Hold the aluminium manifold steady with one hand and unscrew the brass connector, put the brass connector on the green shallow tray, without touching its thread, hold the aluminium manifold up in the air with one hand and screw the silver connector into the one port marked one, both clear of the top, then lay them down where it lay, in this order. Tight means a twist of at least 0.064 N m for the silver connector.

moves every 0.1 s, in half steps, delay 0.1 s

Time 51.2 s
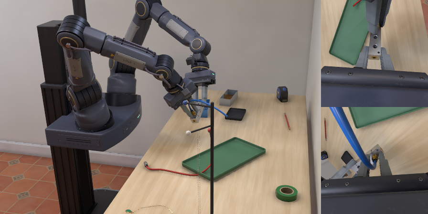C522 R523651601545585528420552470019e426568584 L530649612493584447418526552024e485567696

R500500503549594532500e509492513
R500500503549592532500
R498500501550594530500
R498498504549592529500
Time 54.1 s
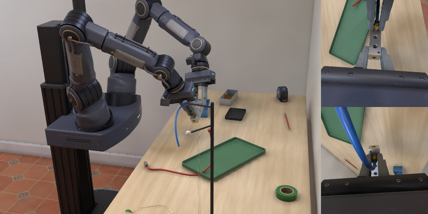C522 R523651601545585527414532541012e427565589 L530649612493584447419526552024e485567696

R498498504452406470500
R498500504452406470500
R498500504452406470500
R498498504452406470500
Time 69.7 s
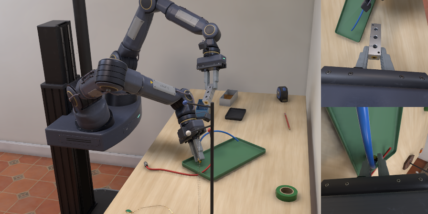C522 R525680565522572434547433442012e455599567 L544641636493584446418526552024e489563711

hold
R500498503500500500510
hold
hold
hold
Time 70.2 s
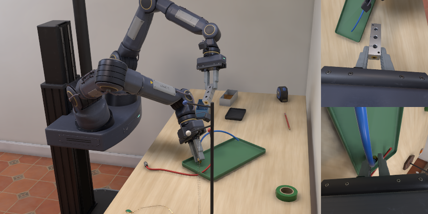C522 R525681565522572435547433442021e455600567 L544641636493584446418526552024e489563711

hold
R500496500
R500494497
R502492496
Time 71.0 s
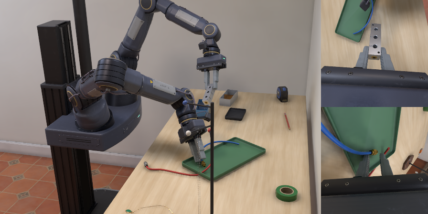C522 R526680564522572435547433442022e455599567 L544641636493584446418526552024e489563711

R470476499499500498505
R468454494
R474440488503502500508e456462504
R471436485510512496500e449462505
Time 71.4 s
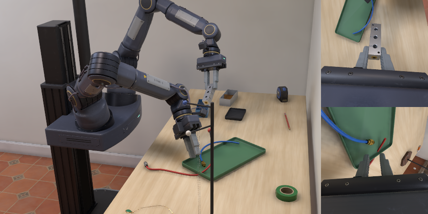C522 R521673563523572434547433443029e450594567 L544641636493584446418526552024e489563711

R463446488519524491500e443464505
R457470493527534485500
R452492497531540484500
R448504501532544482500
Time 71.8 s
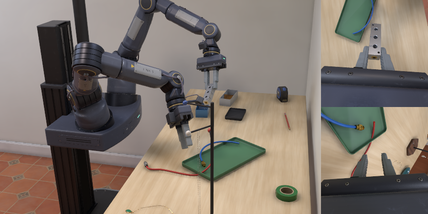C522 R513665561517580442529440425030e438586569 L544641636493584446418526552024e489563711

R449508502532544482503
R450510504532544485500e454496495
R453512504530544489500e458500494
R452514502529546491500e463500498
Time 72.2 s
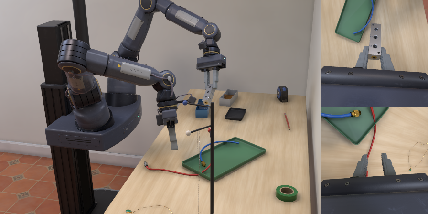C522 R502667561510590459495459409030e427584569 L544641636493584446418526552024e489563711

R452514502527546492500e465498499
R451516505529548493500e466500498
R453518504529548496500e470504497
R453520504528548499500e470506497
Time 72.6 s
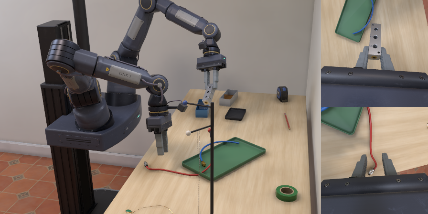C522 R492670561504597476461479410033e419583568 L544641636493584446418526552024e489563711

R456520504528548499503e470508497
R454520505528550499500e469508495
R459518504526546499500e470508497
R473510502516528500500e482506497
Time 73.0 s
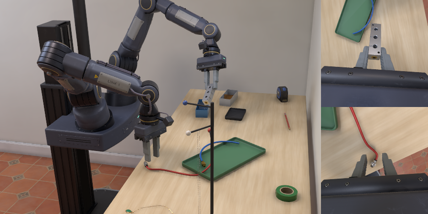C522 R483675562500600496431497427034e412584568 L544641636493584446418526552024e489563711

hold
hold
hold
hold
hold
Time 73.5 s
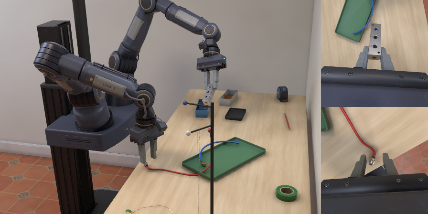C522 R481676562500600500426500433036e410585568 L544641636493584446418526552024e489563711

R501516504498500501496
R502532506497500500494
R502536506
R498528504
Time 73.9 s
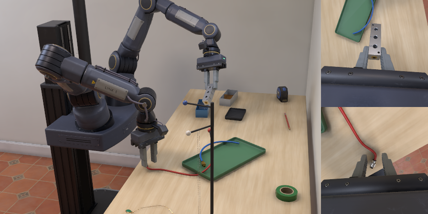C522 R481681562500600499426499433030e411586566 L544641636493584446418526552024e489563711

R498524504
R498520501
R500512503
hold
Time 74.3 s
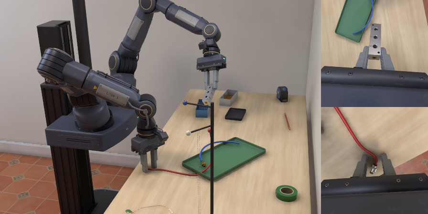C522 R481686563500600499426500433030e413589564 L544641636493584446418526552024e489563711

R498500501500500500470
hold
hold
hold
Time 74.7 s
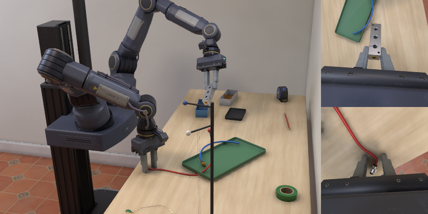C522 R481686563500600500426500433030e413589564 L544641636493584446418526552024e489563711

hold
hold
R498498501
hold
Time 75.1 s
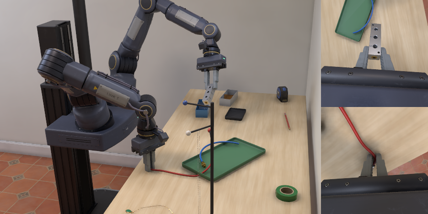C522 R482686563500600500426500433008e413589564 L544641636493584446418526552024e489563711

hold
R493498501e495504497
R489498499
R486496499
R486496499
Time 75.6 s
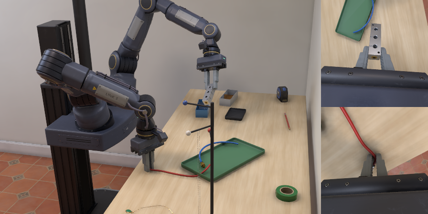C522 R481686563500600500426500433008e412590564 L544641636493584446418526552024e489563711

R487496501
R489496502
R491496502
hold
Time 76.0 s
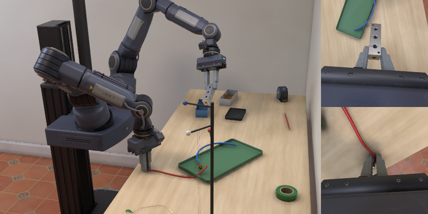C522 R478685562500600500426500433008e410588565 L544641636493584446418526552024e489563711

hold
hold
R504498505 L473526487491498511500
R508498509 L448556471484496522500
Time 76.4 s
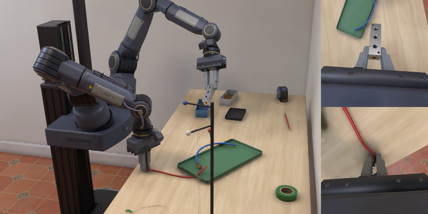C522 R478685562500600500426500433008e409588565 L544641636492584446418526551024e489563711

R509498511 L439570463481496527500
R509498511 L440566465481496527500
R509496511 L439566466481496527500
R511496512 L437568465480496528500
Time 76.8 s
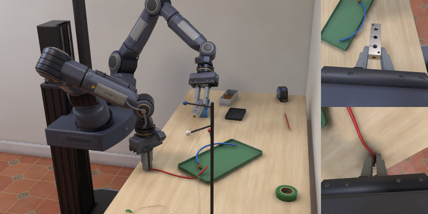C522 R480685564500600500426500433008e411588565 L531656628479573435413515546024e495567710

R509498511 L441564466481496527500e549546486
R509498511 L443564468483496526500e551552482
L452560473484498522500
R501498504 L463558479486498517500
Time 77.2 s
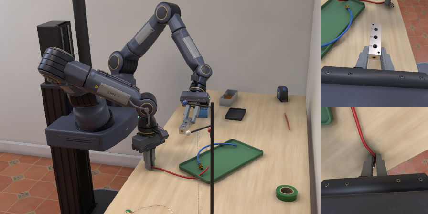C522 R482685566500600499426499433008e413589565 L519670620468559426409504542024e505576707

L477554489491498511500
L489546496
L496532501
L500518503
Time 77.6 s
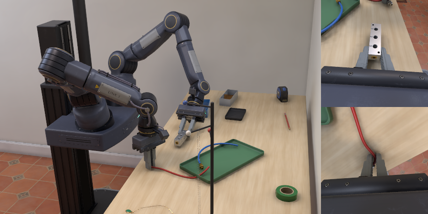C522 R482685566500600500426500433008e413589565 L514682617465553423409500541024e514587705

hold
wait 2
L498498501500500500515
hold
hold
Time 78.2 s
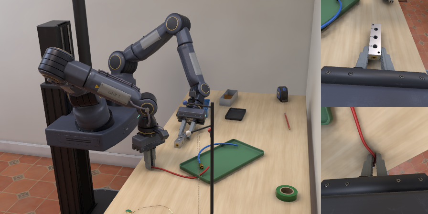C522 R482685566500600500426500433008e413589565 L515683617465553423409500541024e515589704

hold
hold
hold
L500494503
